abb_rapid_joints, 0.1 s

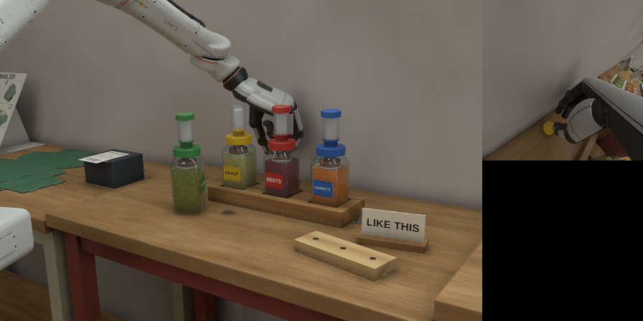R joints 24 46 73 -59 46 82, 754 -403 92, 20 -2 -98, 12 -99 5, 19, tips 22 46 177, 33 86 178, 9 85 178, -14 57 94, -31 56 85. Torso joints 518. Base. Camera -568 -696 393, 93 27 -24, 27 -96 -3
MoveAbsJ [23.9,46.4,72.5,-59.0,46.3,82.2], vmax, fine, tool0;
g_MoveTo 18.9;
Set_thumb [21.9,45.7,176.6];
Set_index [33.5,86.3,178.1];
Set_middle [9.3,85.5,178.3];
Set_ring [-14.1,57.4,94.2];
Set_little [-30.6,55.6,84.9];
Set_torso [517.5];
Set_base [0.0,0.0,0.0];

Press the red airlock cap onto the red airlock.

MoveAbsJ [26.3,40.7,78.2,-54.4,38.1,73.7], vmax, fine, tool0;
g_MoveTo 18.0;
Set_thumb [20.9,44.7,176.6];
Set_index [33.5,85.3,178.1];
Set_middle [9.3,84.6,178.3];
Set_ring [-14.2,57.4,94.1];
Set_little [-30.3,55.6,85.1];
Set_base [-0.1,0.0,0.0];
